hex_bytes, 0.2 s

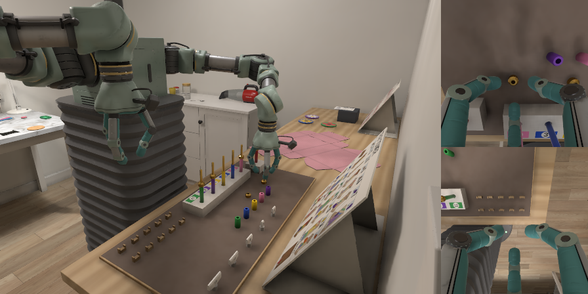R -196 216 540, 1 100 -1, -89 0 -46, 35, tips 0 -26 146, 22 13 146, -23 13 146. L 151 416 866, 0 100 0, -4 0 -100, 44, tips 0 30 147, 25 -15 147, -26 -15 146. Base. Camera 1274, 0 35 94, 100 0 0

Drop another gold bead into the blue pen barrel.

800800800800800800C10800800800800800800800800800800800800800800800B13800800800800800800800800800800800800
